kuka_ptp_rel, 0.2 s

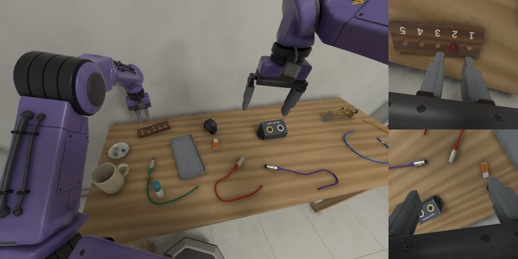R joints 144 24 62 82 97 119 -172, 477 -107 314, 0 0 -100, 0 100 0, 94. L joints 135 2 -17 74 32 -73 31, 588 365 91, 0 0 -100, -51 86 0, 27. Torso joints 634. Base. Camera 129 17 552, 68 15 -72, 21 -98 0

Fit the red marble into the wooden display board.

R: PTP_REL {A1 -0.04, A2 -0.08, A3 -0.01, A4 -0.11, A5 0.00, A6 0.03, A7 -0.04}
L: PTP_REL {A1 -1.94, A2 0.25, A3 0.17, A4 0.63, A5 -0.51, A6 3.09, A7 -1.48}
